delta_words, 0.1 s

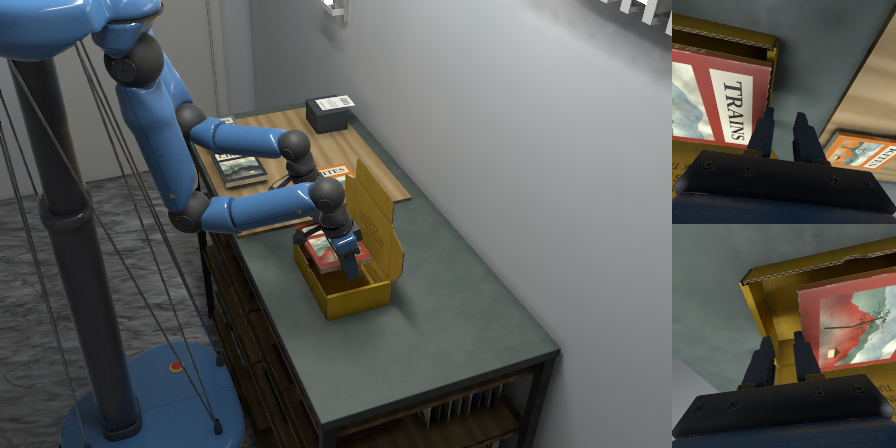R 41 1076 1295, 23 97 7, -36 1 93, 27. L -42 1079 1511, 22 97 10, -36 -1 93, 27. Base. Camera 1189, 0 59 81, 100 -1 0

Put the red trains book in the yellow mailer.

R right 15 down 18 near 16 tipaway 1 open 2 L right 17 down 14 near 23 tipnear 1 open 2 B500500500
